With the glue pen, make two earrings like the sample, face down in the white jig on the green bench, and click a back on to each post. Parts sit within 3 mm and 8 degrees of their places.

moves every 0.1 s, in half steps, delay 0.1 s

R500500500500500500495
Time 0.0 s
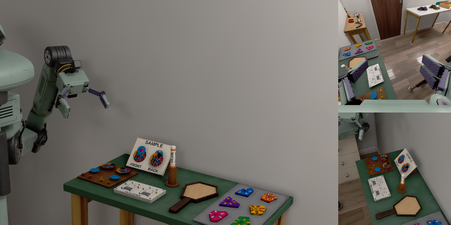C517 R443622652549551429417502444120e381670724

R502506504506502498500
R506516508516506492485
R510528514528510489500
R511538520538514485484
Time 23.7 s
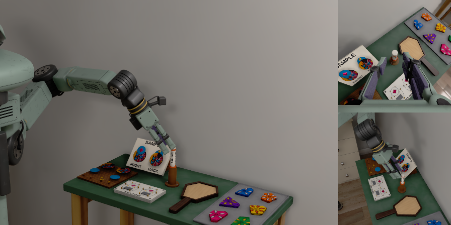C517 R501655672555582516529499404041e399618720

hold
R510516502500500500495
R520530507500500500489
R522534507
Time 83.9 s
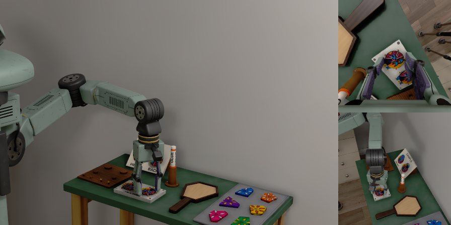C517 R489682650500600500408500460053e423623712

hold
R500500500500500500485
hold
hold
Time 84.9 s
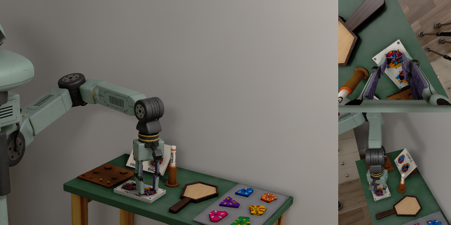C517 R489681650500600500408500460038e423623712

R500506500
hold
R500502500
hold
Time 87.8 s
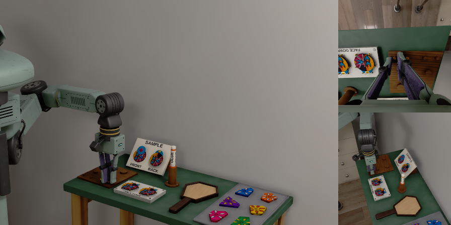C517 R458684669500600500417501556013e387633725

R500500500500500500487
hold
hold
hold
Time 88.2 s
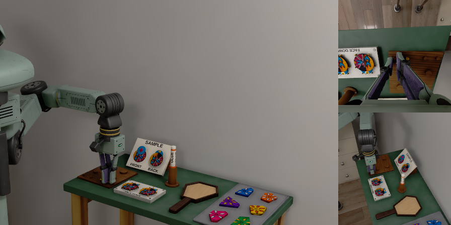C517 R458684669500600500417501556008e387633725

hold
hold
hold
hold
R504480498
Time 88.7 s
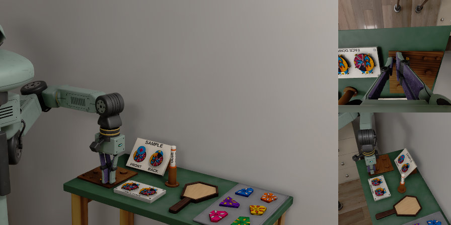C517 R458684669500600500417501556007e387633725

R514462498
R544468497502498502500
R576484494500496502500
R590496493500494500500
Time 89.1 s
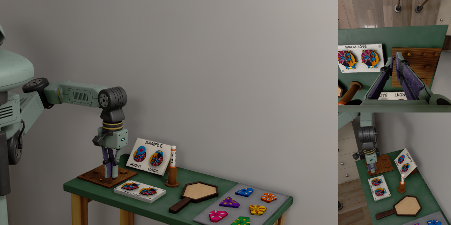C517 R462678669500600500417500556007e392630724

R580502494
R552510495500496498500
R528520499
R510516500
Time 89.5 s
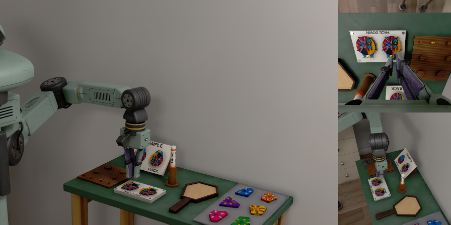C517 R478679667499600500415499553007e406629721

hold
hold
hold
hold
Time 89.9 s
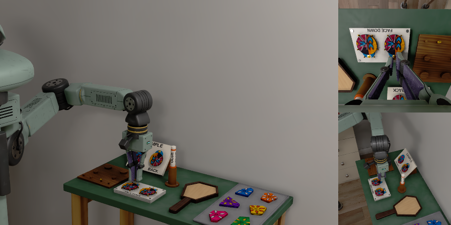C517 R479681668500600500415500552007e407630721

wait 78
R500502500502496500500
R500504500502494500500
R500504498500496500500
hold
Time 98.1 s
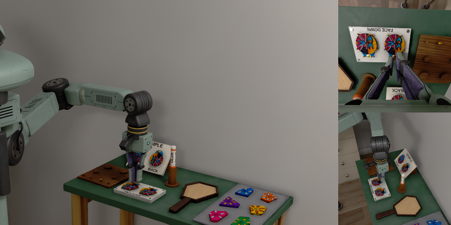C517 R479681667500600501413499550007e407629721

R498502498
R498502496
hold
hold
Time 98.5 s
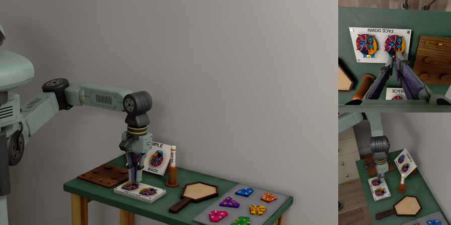C517 R479681667500600500413500550007e407629721

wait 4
R498502500
hold
hold
R500500498
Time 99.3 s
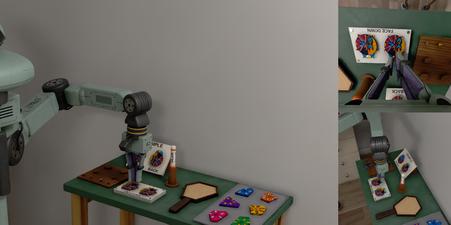C517 R479681667500600500413500550007e407630721

hold
hold
R500502498
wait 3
R500500500500502500500
R500502502500506500500
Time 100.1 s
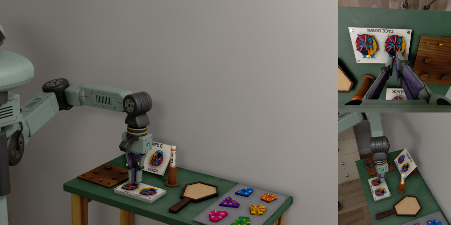C517 R479682667500600500413500550007e407630721

hold
hold
hold
R502500500500500500510
R502500500500500500505
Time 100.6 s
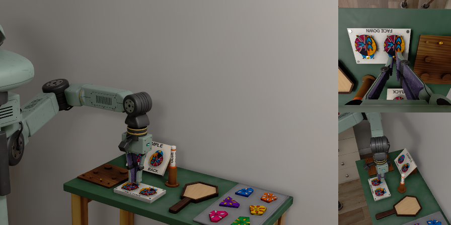C517 R479682667500600500415500552007e407630721

R500500500
hold
hold
R500496500
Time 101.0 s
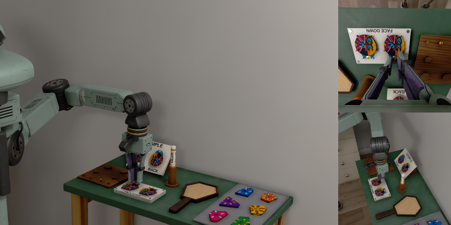C517 R479682667500600500415500552012e407630721

R500492500
R500492500
hold
hold
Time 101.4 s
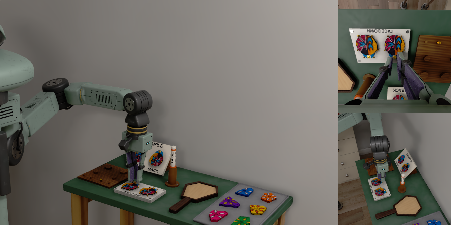C517 R479681667500600500415500552012e407629721

hold
R500500500500500500495
hold
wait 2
R500502500
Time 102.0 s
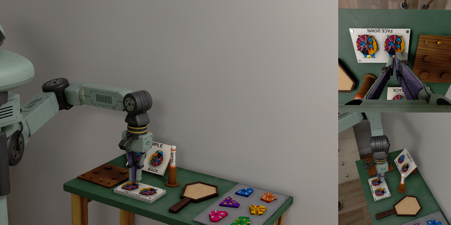C517 R479681667500600500415500552003e407629721

R500504500
R500508500
R500510500
R500508500
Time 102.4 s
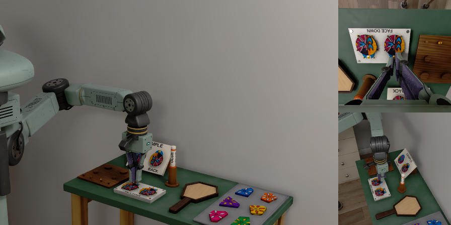C517 R479681667500600500415500552003e407630721

R500506500
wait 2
R500502500
R500498500
hold
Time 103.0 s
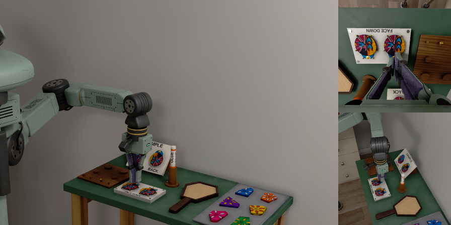C517 R479682667500600500415500552001e407630721

R500498500500500500506
hold
hold
hold
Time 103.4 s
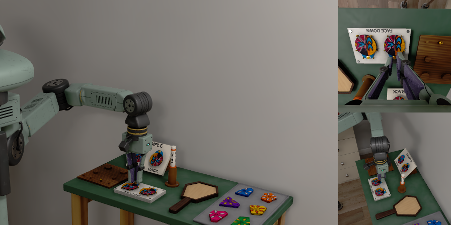C517 R479682667500600500415500552012e407630721

hold
hold
R496486500
R490474502
R464478509500502500500
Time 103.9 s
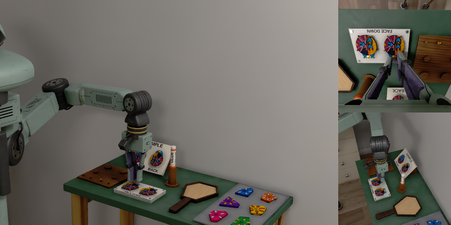C517 R479680667500600500415500552012e407629721

R436490516500504500500
R417496520
R413498520500504500500
R417500520
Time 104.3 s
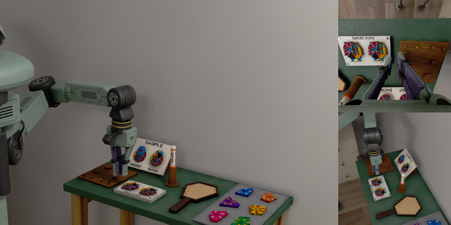C517 R464677670501600501416500554012e395629724

R427504518498504502500
R452512511
R476518505500502502500
R492514502
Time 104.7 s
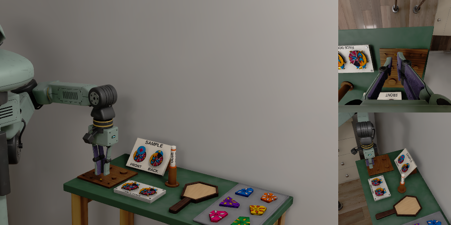C517 R451680673500600500417500556012e379633726

hold
hold
R500506500
R500514500
R500518500
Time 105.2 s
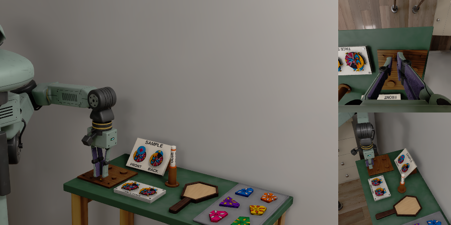C517 R451681673500600500417500556012e378633726

R500516500
hold
hold
R502500500500500500488
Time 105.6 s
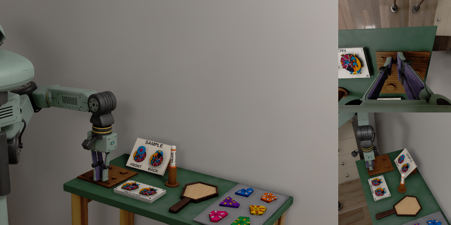C517 R451684673500600500417500556012e378634726

hold
hold
hold
hold
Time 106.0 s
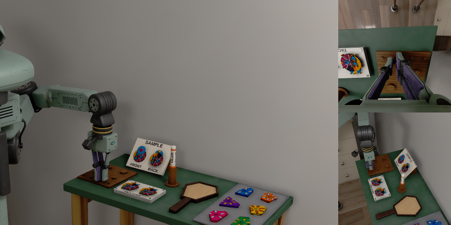C517 R451684673500600500417500556007e379634726

hold
hold
hold
R504480498
R514462494
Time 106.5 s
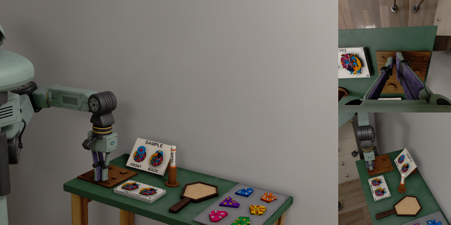C517 R451684673500600500417500556007e379634726

R544468483500498500500
R577486474
R593496467500498500500
R595498467
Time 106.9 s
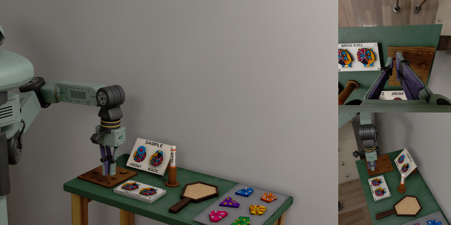C517 R460678670499600500417499555007e390630725

R595498467500498498500
R597500465500496498500
R593502467
R581504470500498496500
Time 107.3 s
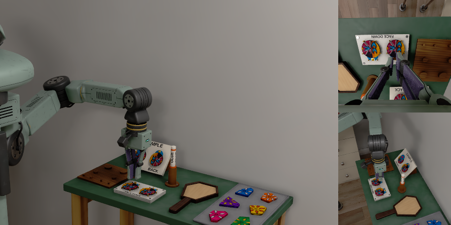C517 R481677663499600500416499554007e411627719

R555512482500498496500
R528518491500498498500
R510514496
R504506500
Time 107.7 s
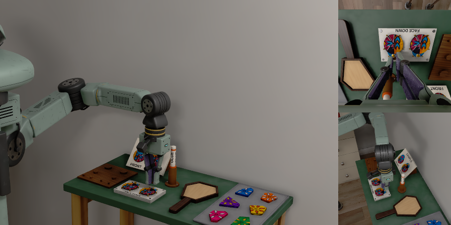C517 R494680659500600500415500552007e422627714

hold
hold
R498504500500510500500
R498506500500516500500
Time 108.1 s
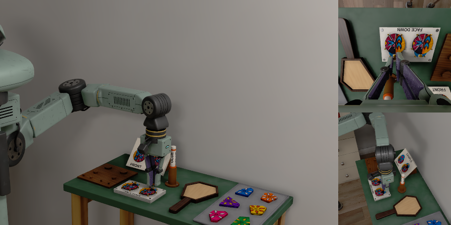C517 R494680659500600500415500553007e423628714

R500506500500512500500
R500502498
R498502496
hold
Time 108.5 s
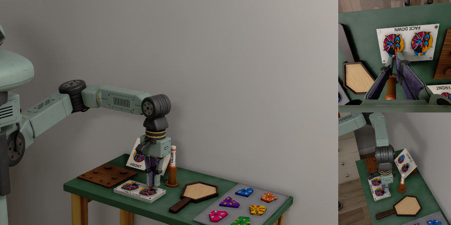C517 R494681658500600500419500559007e423628714

R498502498
hold
hold
hold
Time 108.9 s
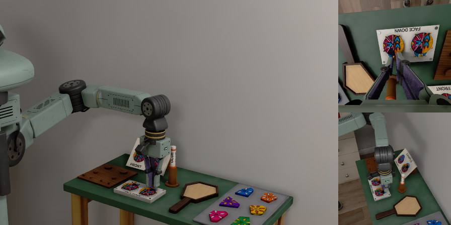C517 R494681658500600500419500559007e423629714

R500502500
hold
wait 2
R500502500500492500500
R502502502500484500500
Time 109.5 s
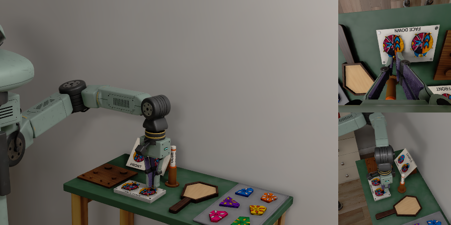C517 R494682658500600500419500558007e423629714

R502502502500488500500
hold
R500500500500498500500
R500500500500498500510
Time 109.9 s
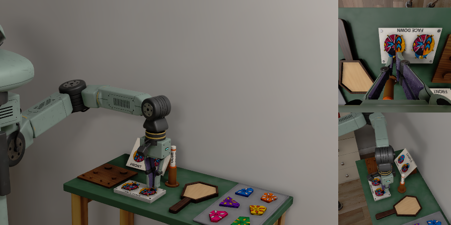C517 R494682658500600500415500553007e423628714

R500500500500500500505
hold
hold
hold
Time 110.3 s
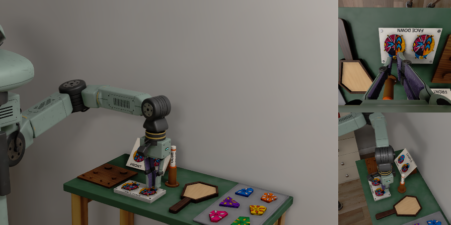C517 R494682658500600500415500552012e423628714

R500494500
R500490500
hold
hold
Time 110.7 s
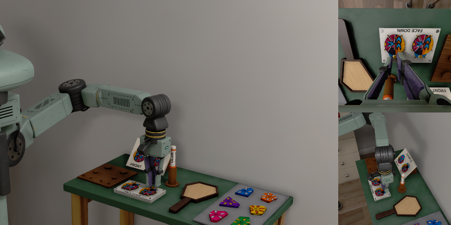C517 R494681658500600500415500552012e423628714

hold
R500500500500500500495
hold
hold
hold
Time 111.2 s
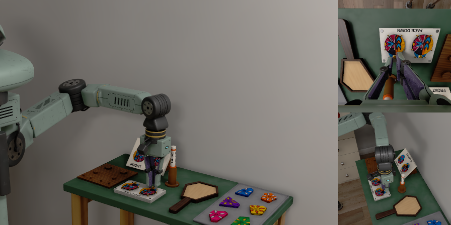C517 R494681658500600500415500552004e423628714

hold
R500504500
R500508500
R500510500
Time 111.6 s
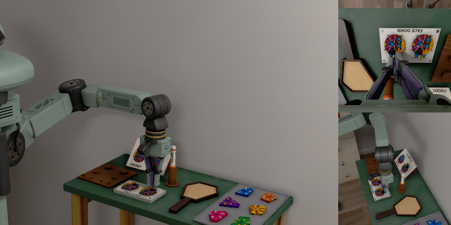C517 R494681658500600500415500552003e423628714

R500508500
R500506500
hold
hold
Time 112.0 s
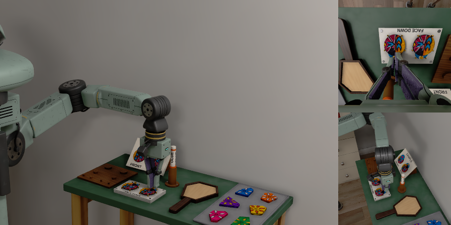C517 R494682658500600500415500552001e423628714

R500502500
R500498500
hold
R500498500500500500506
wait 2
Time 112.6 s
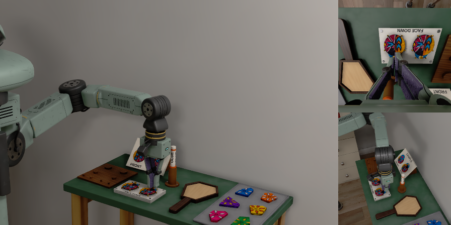C517 R494682658500600500415500552002e423628714

hold
hold
hold
R498486500
R492470500500500496509
